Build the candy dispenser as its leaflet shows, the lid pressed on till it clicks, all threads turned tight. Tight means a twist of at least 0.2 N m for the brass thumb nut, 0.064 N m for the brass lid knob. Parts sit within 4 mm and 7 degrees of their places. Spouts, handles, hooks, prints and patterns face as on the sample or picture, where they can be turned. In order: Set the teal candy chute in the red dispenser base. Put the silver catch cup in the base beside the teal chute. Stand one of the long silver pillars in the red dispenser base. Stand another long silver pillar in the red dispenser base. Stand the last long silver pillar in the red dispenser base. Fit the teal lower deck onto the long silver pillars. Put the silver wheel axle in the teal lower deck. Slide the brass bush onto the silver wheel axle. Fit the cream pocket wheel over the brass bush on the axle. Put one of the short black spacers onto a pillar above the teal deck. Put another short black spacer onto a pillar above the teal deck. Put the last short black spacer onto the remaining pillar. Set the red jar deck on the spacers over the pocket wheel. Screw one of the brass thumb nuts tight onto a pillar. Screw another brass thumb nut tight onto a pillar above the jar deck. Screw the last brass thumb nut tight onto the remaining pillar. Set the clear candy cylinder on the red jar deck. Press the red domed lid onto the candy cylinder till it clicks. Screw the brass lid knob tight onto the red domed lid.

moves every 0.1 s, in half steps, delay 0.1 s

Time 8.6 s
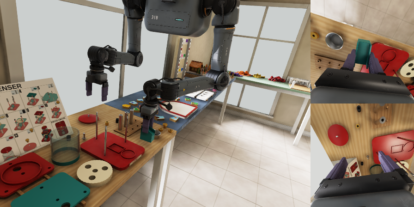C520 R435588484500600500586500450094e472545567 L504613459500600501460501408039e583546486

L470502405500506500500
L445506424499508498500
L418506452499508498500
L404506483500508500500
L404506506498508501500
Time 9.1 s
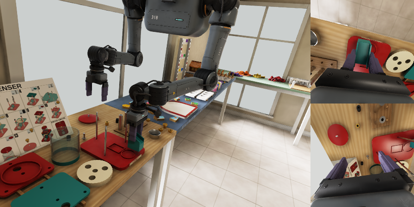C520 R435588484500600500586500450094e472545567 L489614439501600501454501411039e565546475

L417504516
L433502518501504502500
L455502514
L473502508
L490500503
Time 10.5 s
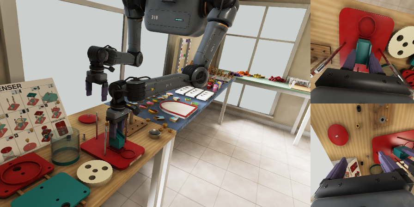C520 R435588484500600500586500450094e472545567 L469615443500600501450501413039e550541466

L503510500496502505500
L501510502495502506500
L501510502495500506500
L503506500498500504500
L506504501
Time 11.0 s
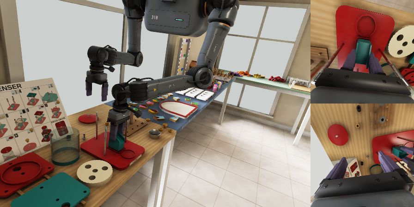C520 R435588484500600500586500450094e472545567 L470618444494600496450494414039e555542463

L506502501
L501502502502500496500
L497504500504500495500
L497504500502500493500
L499504498501500494500
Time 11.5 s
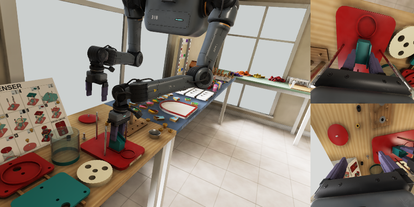C520 R435588484500600500586500450094e472545567 L470619444496600498450496414039e554542463

L497504500502500496500
L497504500502500496500
L499504498502500496500
L499502498
hold
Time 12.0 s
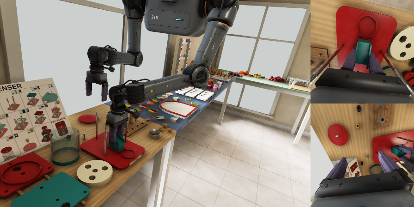C520 R435588484500600500586500450094e472545567 L469620443500600499449500414039e550541463

hold
L500502500500500500514
hold
hold
hold
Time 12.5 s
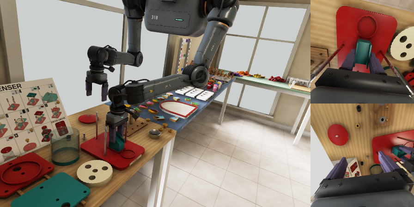C520 R435588484500600500586500450094e472545567 L469620443501600500449500414050e549541463

hold
L499498498
hold
hold
hold
L500490500
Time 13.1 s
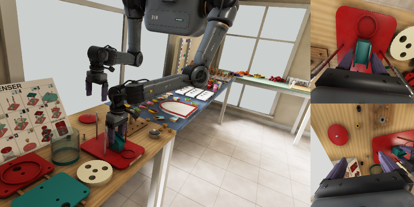C520 R435588484500600500586500450094e472545567 L469620443501600500449500414053e549541463

L503478500
L510462497
L527456492
L558472481
L588494470
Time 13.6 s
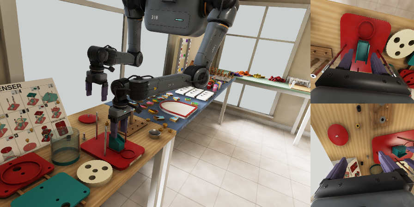C520 R435588484500600500586500450094e472545567 L473612442500600500449500414053e552542467

L603508467
L604512471
L605514486e570508522
L604514501
L603514520
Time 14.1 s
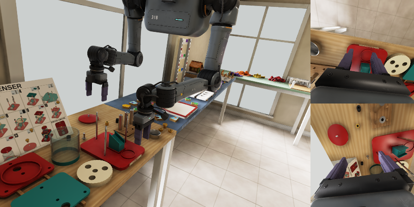C520 R435588484500600500586500450094e472545566 L501614435500600500449500414053e569546474

L599514538
L593516552
L586514560500500500533
L581514567
L576514570
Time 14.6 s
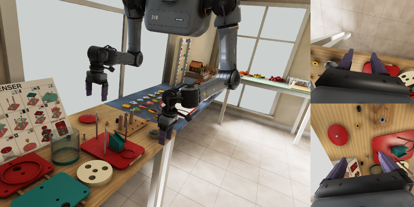C520 R435588484500600500586500450094e472545566 L527617447500600499449500414053e595544483

L563512565
L548508554
L531506537
L520504523
L508502511
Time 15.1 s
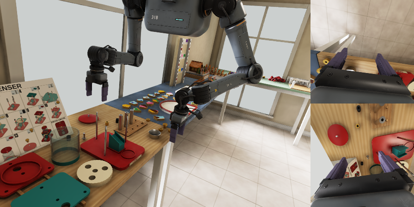C520 R435588484500600500586500450094e472545567 L541620462500600500449500414086e618534482

hold
hold
hold
hold
B500502494
B501504484
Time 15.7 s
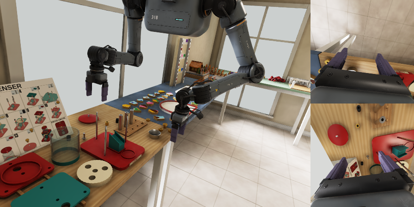C520 R435588484500600500586500449094e472545567 L542620462500600500449500414086e619533481

B502507472
B502510462
B502513452
B503515443
B504516435
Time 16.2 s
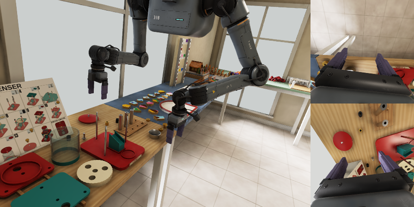C520 R434588494500600500579500438094e480545569 L537620457500600500438500422086e617533467

B504518430
B504519427
B505520424
B505520423
B505519424
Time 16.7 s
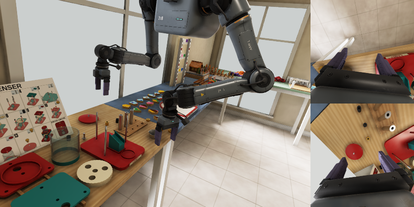C520 R436588512500600500558500419094e500545572 L524620448500600499419500442086e605533437

B505518427
B504517432
B503516438
B503514445
B503512454
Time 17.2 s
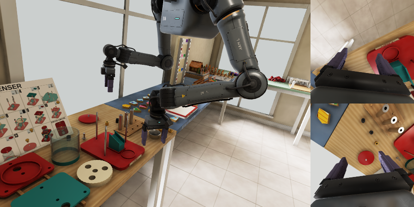C520 R442588528500600500535500406094e521545569 L511620444500600499406500465086e585533411

B502510464
B501507475
B501503487
hold
hold
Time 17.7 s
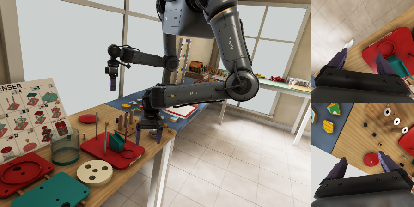C520 R445588533500600500526500403094e529545566 L505620443500600499403500475086e573533401

hold
hold
hold
L503500510500498500500
L505502524500496500500
L508504544500492500500
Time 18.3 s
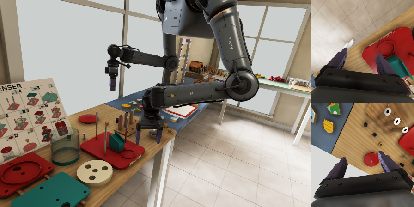C520 R445588533500600500526500403094e529545566 L506620443500600499403500474086e573533402

L511506564500490500500
L517506585500486500500
L520508598500484500500
L520508605501482502500
L520508603501482502500
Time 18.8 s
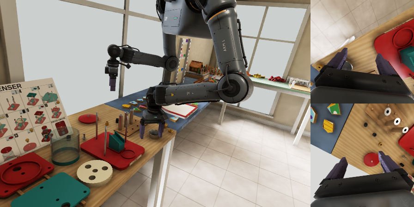C520 R445588533500600500526500403094e529545566 L510622463500600499407500463086e568536404

L520506588502484499500
L514504575502488499500
L510504553500492500500
L506502531500496500500
L504500512
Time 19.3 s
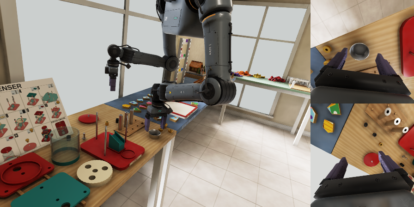C520 R445588534500600500526500403094e529545566 L514623485500600500413500451086e557541410

hold
L500500500
hold
hold
L500510500
L500522500500498500500
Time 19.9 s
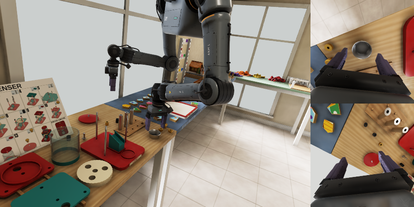C520 R445588533500600500526500403094e529545566 L514623486500600500413500451086e557541411

L500534500
L502542499
L502538499
L500526500
L500512500
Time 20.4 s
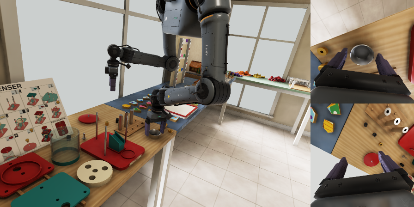C520 R445588533500600500526500403094e529545566 L515632486500600500413500450086e555542413

hold
hold
L500500500500500500469
hold
hold
hold
